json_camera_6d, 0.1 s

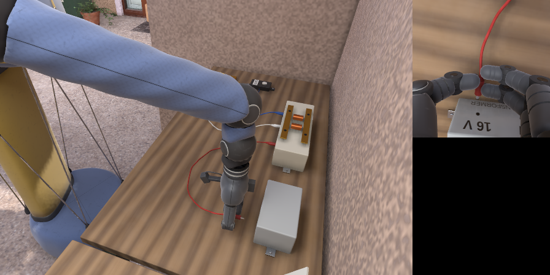R 69 217 790, 0 77 64, 24 -62 75, 0, tips 0 -14 158, 15 8 159, -15 11 160. Camera 707, 1 -77 -63
{"arm": {"position": [0.069, 0.217, 0.790], "rotation": [-0.970, -0.154, 0.187, 0.242, -0.619, 0.748], "gripper": 0.000, "thumb": [0.000, -0.014, 0.158], "index": [0.015, 0.008, 0.159], "middle": [-0.015, 0.011, 0.160]}}

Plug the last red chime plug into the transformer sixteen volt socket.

{"arm": {"position": [0.072, 0.216, 0.789], "rotation": [-0.970, -0.156, 0.185, 0.242, -0.618, 0.748], "gripper": 0.000, "thumb": [0.000, 0.005, 0.145], "index": [0.015, -0.007, 0.150], "middle": [-0.015, -0.007, 0.150]}}
